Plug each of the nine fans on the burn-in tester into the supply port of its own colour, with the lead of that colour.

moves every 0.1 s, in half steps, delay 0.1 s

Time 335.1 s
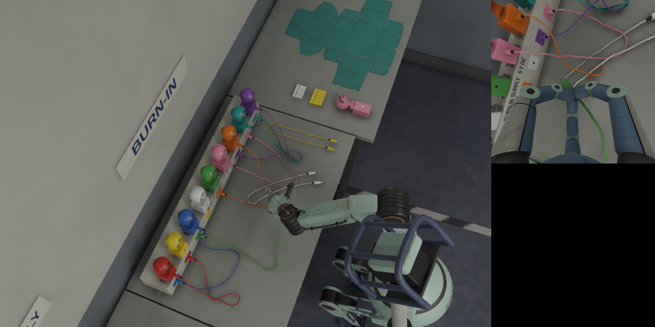C563 R509947440470566569559570459001t500494630i509504633m491503633e602860389

R435486507517470490500
R435488509517470488500
R435490509517472488500
R433490509519472488500
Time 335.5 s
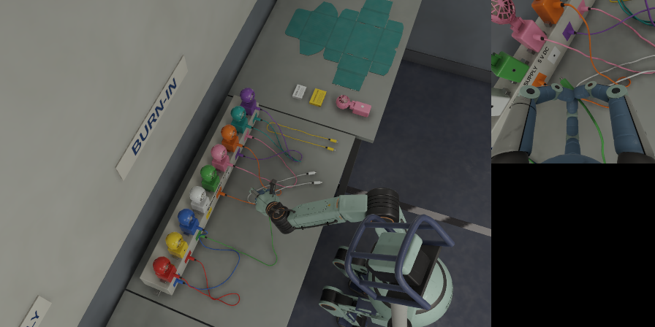C563 R493945442459560569573566485001t500494630i509504633m491503633e594863390

R433492509521472488500
R433494511521472488500
R432494513519476490500
R438496514517482492500
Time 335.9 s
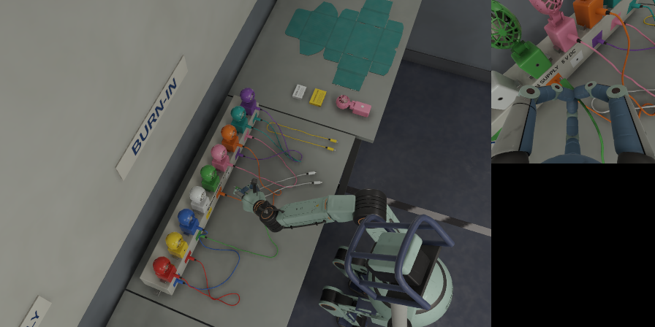C563 R480943445452554569579561507001t500494630i509504633m491503633e586867391

R448500513513486495500
R469500507
hold
hold
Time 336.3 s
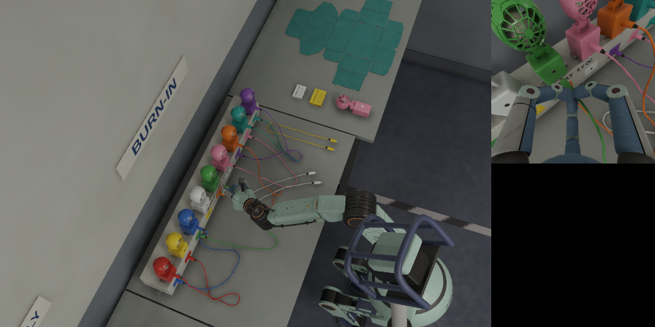C563 R472943446449552569580558515001t500494630i509504633m491503633e581870392

hold
hold
hold
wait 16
R494498503498500498500
